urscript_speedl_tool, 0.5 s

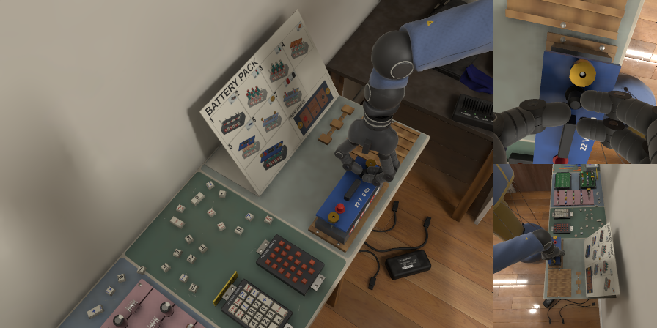R 198 993 603, -7 99 -14, 88 -1 -48, 7, tips 0 -16 159, 15 15 161, -15 13 160. Base. Camera 1092, -8 83 55, 100 9 0

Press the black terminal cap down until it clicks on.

speedl(in_tool([0.000, 0.000, 0.000, 0.00, 0.00, 0.00]), a=5)
rq_move(225)
set_thumb([0.000, -0.010, 0.000])
set_index([0.000, 0.008, -0.002])
set_middle([0.000, 0.010, 0.000])
set_base([0.000, 0.000, 0.000])
